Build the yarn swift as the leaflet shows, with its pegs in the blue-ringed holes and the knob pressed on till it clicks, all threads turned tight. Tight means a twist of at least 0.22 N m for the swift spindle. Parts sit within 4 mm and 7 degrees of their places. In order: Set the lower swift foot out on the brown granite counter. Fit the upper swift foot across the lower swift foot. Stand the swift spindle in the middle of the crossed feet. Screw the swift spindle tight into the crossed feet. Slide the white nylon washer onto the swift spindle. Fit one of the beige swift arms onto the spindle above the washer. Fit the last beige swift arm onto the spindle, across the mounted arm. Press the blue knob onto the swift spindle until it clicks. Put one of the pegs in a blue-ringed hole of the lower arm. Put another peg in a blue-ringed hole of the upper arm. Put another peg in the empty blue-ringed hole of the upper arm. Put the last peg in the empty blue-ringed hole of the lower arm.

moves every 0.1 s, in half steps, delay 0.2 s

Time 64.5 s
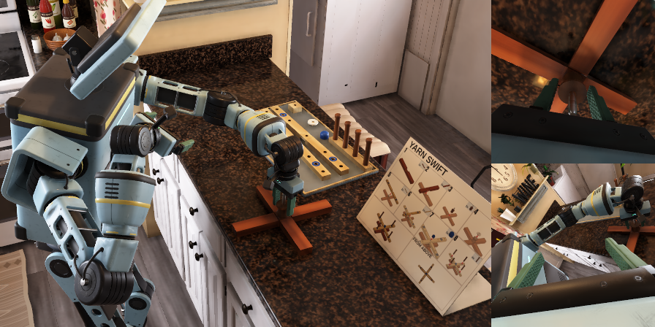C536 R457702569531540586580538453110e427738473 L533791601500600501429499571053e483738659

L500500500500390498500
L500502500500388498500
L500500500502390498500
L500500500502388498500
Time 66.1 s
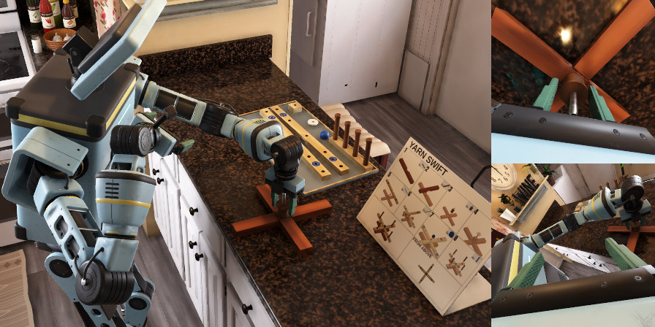C536 R457702569531540586580538453110e427739473 L533791601500600501583501444053e480747655

L500500500502390498500e490518488
L500500500502394498500
L498502498500430500500
L500500500500474500500
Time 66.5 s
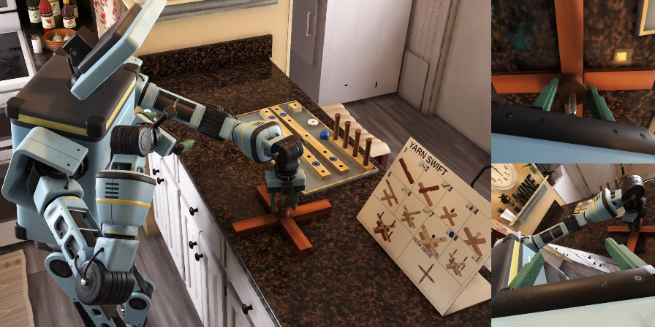C536 R457702569531540586580538453110e427738473 L533791601500600501597500524053e479750653

hold
hold
L500500500500500500460
L500500500500500500460
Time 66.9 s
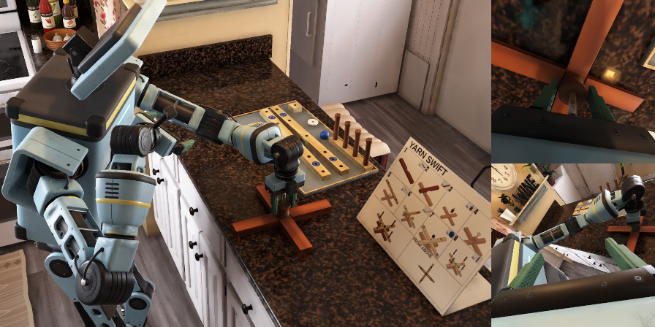C536 R457702569531540586580538453110e427739473 L533791601500600501585500553053e478752652

L500500500500500500460
L500500500500500500490
L500500500500506500490
L500502500500542500490
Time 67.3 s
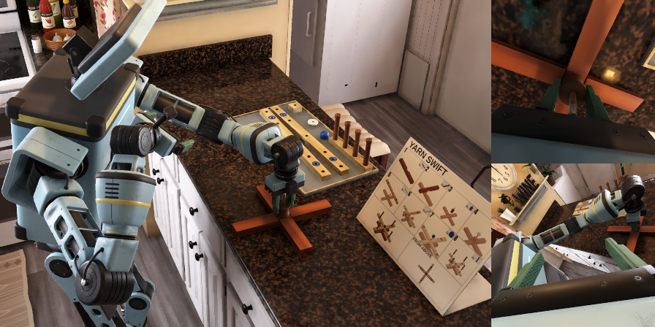C536 R457702569531540586580538453110e427739473 L532791601500600501585500553043e478752652

L500504500498586500500
L500506500498608502500
L500508500500612502500
L498508500501612504500
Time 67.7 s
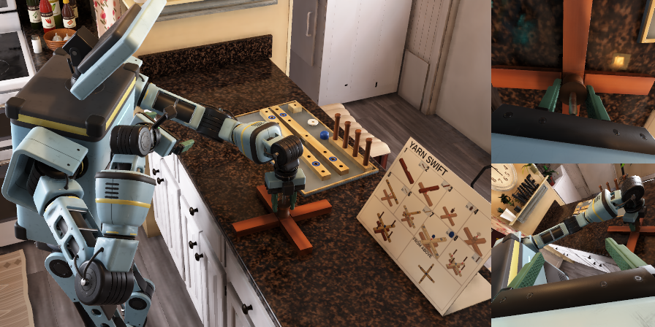C536 R457702569531540586580538453110e427738473 L533791601500600501599499513043e478750653

L498510500501612504500
L498510500501614504500
L498510500501612504500
L496510501501612504500e500496502
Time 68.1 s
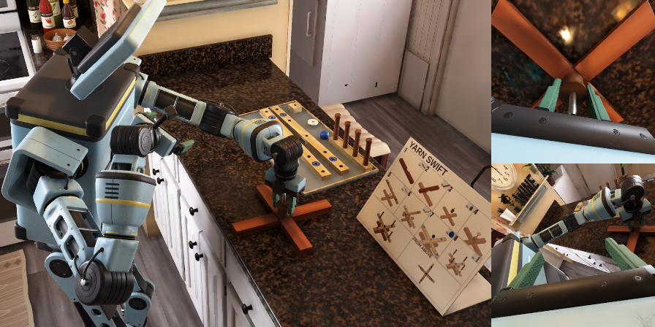C536 R457702569531540586579538453110e427739473 L533791601501600501576500435043e480747656

L496510501501612504500
L496510503501612504500
L496510503501612504500
L496510503501612504500
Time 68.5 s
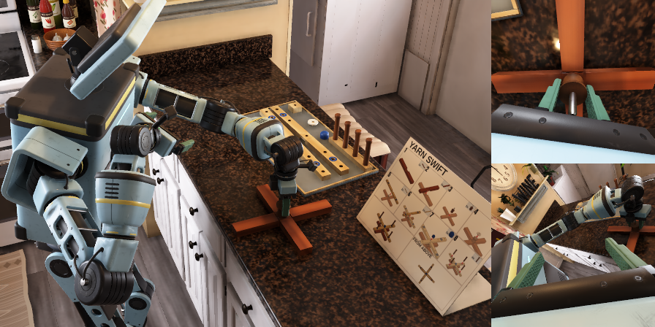C536 R457702569531540586580538453110e427739473 L533791600501600500503500400043e481745656

L496510503501612504500
L496510503500610502500
L497510505500612502500
L499510504501614504500
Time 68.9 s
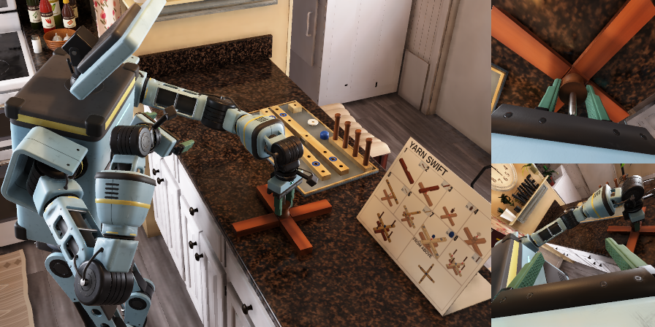C536 R457702569531540586579538453110e427739473 L533792600500600500428501431043e482742657

L499510504501612504500e500500500
L499510504501612504500
L499510504501612504500
L499510504501612504500
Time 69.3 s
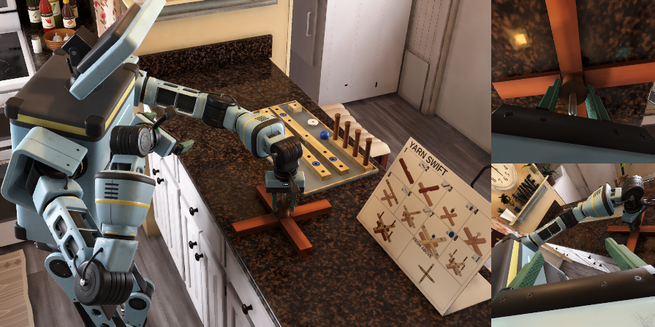C536 R457702569531540586579538453110e427739473 L533792600501600501400501496043e482740658

L499510506501612504500
L501510506501612504500
L501510504503610504500
L501510504503610504500
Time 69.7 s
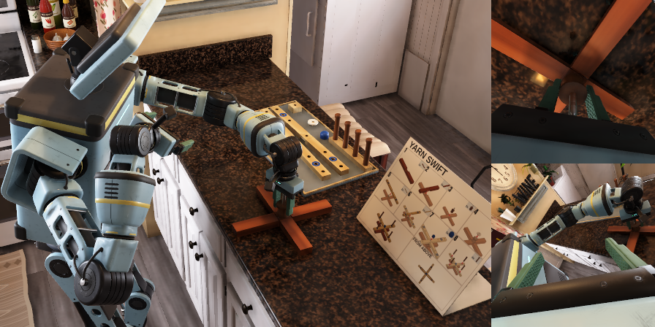C536 R457702569531540586580538453110e427738473 L532792600501600500431501572043e483738659

L501510504503612504500
L501510504502612502500
L503510504502606502500
L503510504502570502500
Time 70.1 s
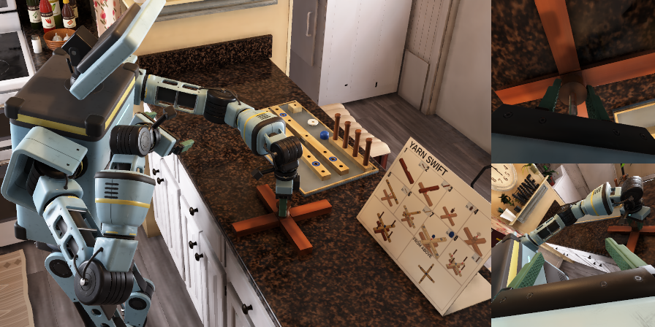C536 R457702569531540586580538453110e427738473 L532792600500600500518500598043e483736659

hold
hold
hold
L502502500500500500500
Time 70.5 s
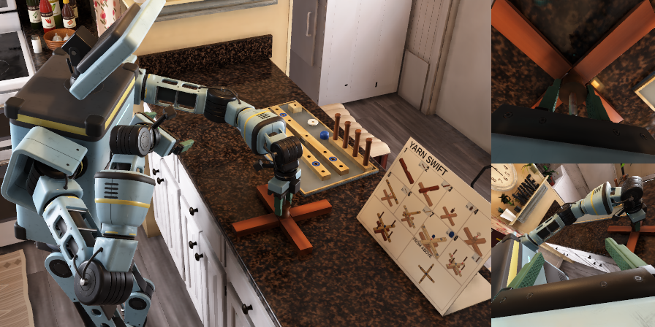C536 R457702569531540586580538453110e427739473 L532792600500600500556500583043e483735659

hold
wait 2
L500500500500500500500
hold
hold
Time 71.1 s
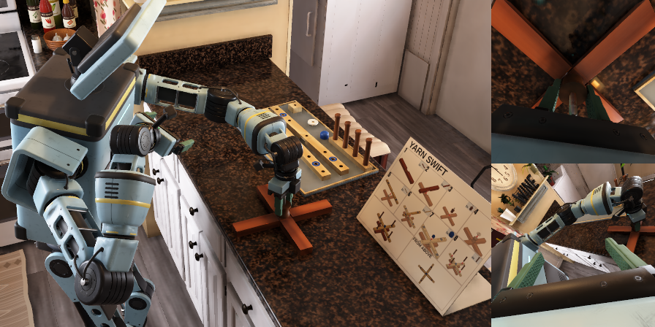C536 R457702569531540586580538453110e427738473 L532792600500600500556500583043e483735659

hold
L500500500500500500510
hold
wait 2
L500502500500492500500
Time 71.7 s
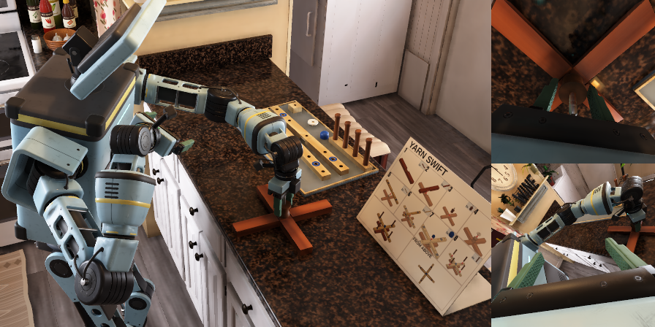C536 R457702569531540586580538453110e427738473 L533792600500600500556500583053e483735660

L500504500502452500500
L500506502502410500500
L498504500502392500500
L500500500500388498500
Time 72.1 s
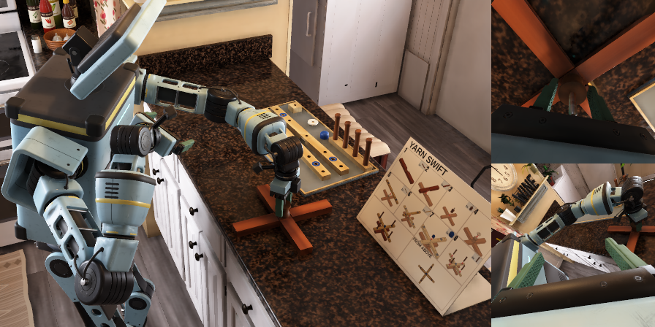C536 R457702569531540586580538453110e427738473 L533792601500600501535499594053e483735659

L500498500500390498500
L500498502500388498500
L500498500502388498500
L500498500502388498500
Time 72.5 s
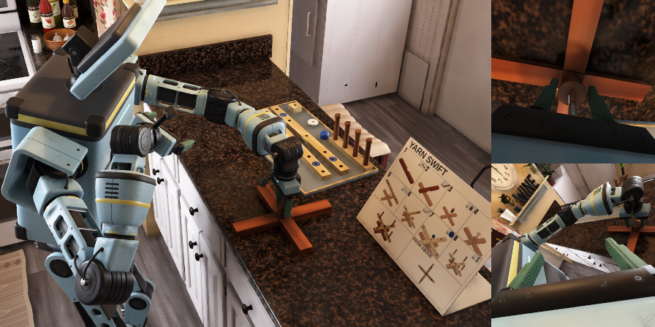C536 R457702569531540586580538453110e427738473 L533792601500600501455499589053e483736659

L500500498500388498500
L500502500500388498500
L500502500500390500500
L500500500502390498500e497514496
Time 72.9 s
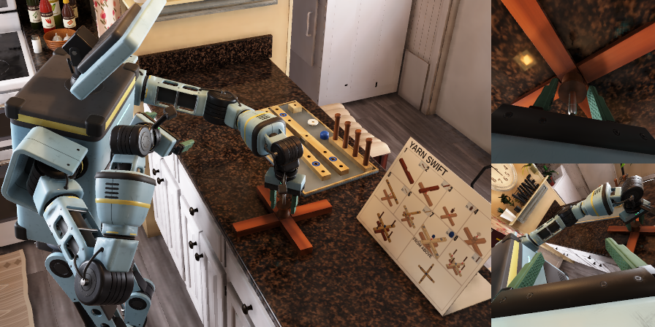C536 R457702569531540586580538453110e427738473 L533792601500600501403500526053e483737659

L500500500502388498500
L500500500502388498500
L500500500500390498500
L498502500500388498500
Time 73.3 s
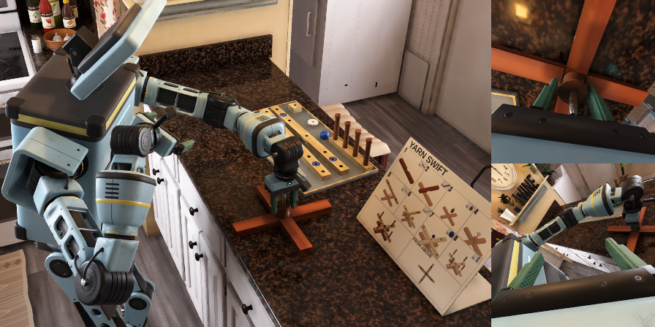C536 R457702569531540586579538453110e427739473 L533792601500600501416500446053e482740658

L500502502502388498500
L500500500502388498500
L500500498500388498500
L500500500500388498500
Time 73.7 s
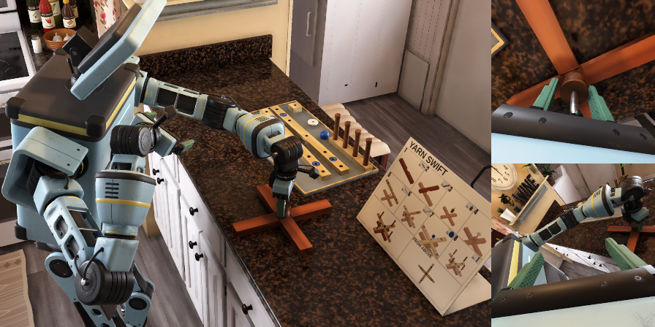C536 R457702569531540586580538453110e427738473 L533792601500600501483501401053e482742658

L500500500502388500500
L500500500502388500500e494516489
L500500500502390498500
L498502500502390498500
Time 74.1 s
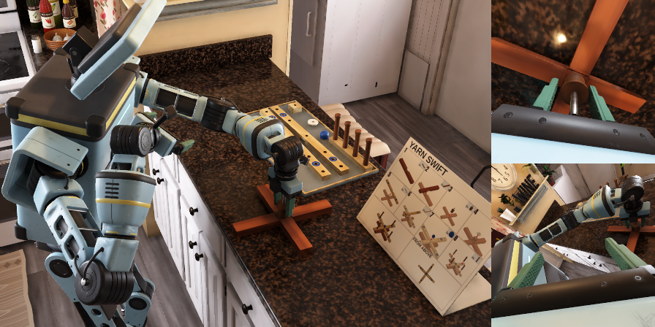C536 R457702569531540586580538453110e427738473 L533792601500600501562501422053e481743657

L500500500500388498500
L500502500500388498500
L500500500502390498500
L500500498502396500500
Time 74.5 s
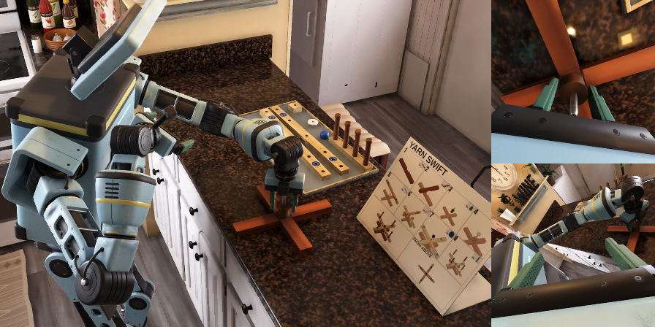C536 R457702569531540586580538453110e427738473 L533792601500600500600500493053e480747656

L500500500500436500500
L500500500500476500500
hold
L500500500
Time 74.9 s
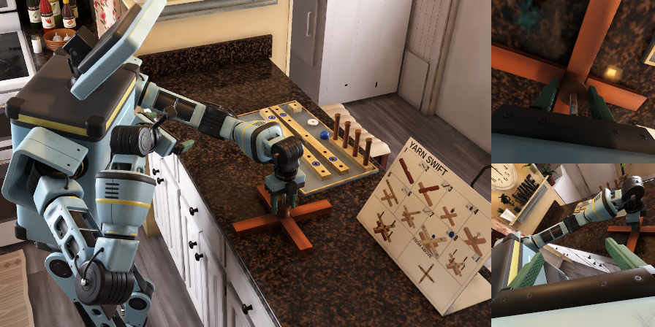C536 R457702569531540586580538453110e427739473 L533792601500600501586500551053e479749654

L500500500500502500460
L500500500500502500460
L500500500500500500460
L500500500500500500490
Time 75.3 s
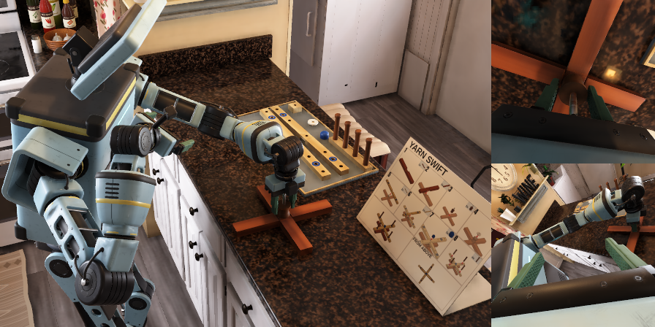C536 R457702569531540586580538453110e427739473 L533792601500600501586500551044e479749654

L500500500500508500490
L500502500500546500490
L500504500500588500500
L500506500498608502500
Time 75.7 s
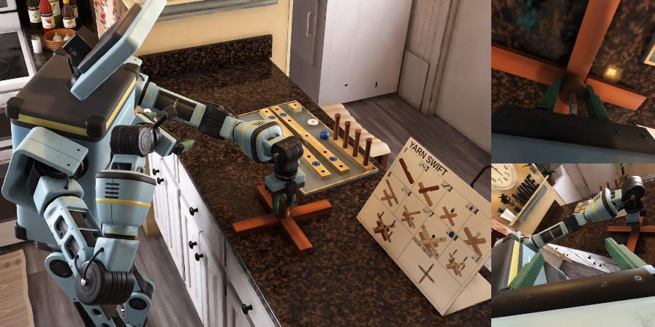C536 R457702569531540586580538453110e427739473 L533792601500600501589500545043e479749654

L498506500498612502500
L498508500501612504500
L498510500501612504500
L498510500501612504500
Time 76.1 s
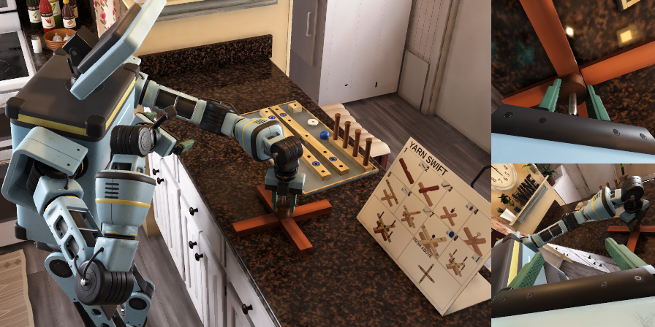C536 R457702569531540586579538453110e427739473 L533792601501600500595500468043e480746656

L496510501501614504500e500498502
L496510503501612504500e500500502
L496510503501612504500
L496510503501612504500
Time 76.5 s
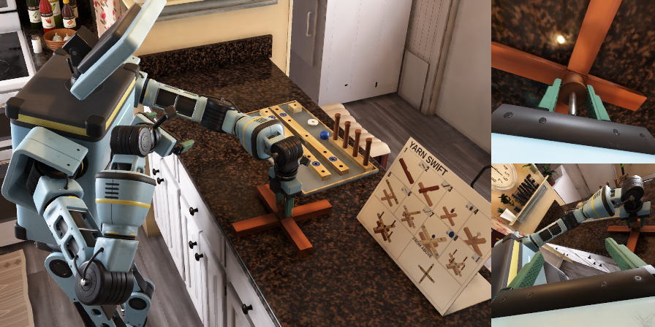C536 R457702569531540586579538453110e427739473 L533792600501600500549500413043e481744657

L496510503500612502500
L496510503500614502500
L497510505500612502500
L497510505503612504500
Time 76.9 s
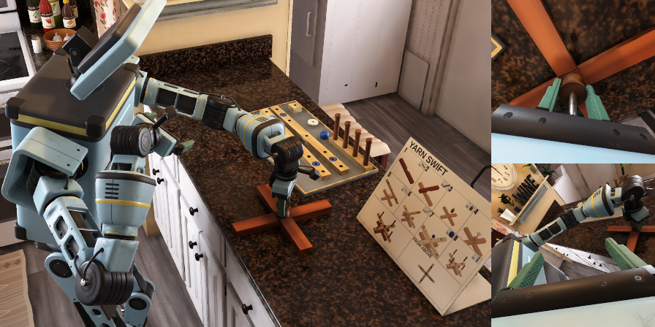C536 R457702569531540586579538453110e427739473 L533792600501600500458500409043e482742658

L497510505503610504500
L497510505501612504500
L497510505501612504500
L499510506501612504500
